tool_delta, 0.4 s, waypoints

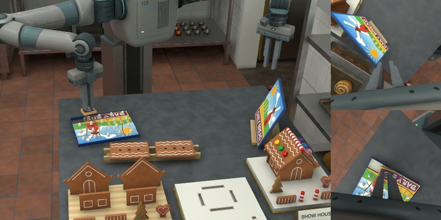R -269 977 1619, 1 100 1, 76 -1 65, 11. L 424 809 1682, 0 100 0, -81 0 58, 22. Base. Camera 1048, 2 52 85, 100 -3 0

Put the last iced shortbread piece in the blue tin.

R513455511501501521497 L500499500500500500500 B500500500
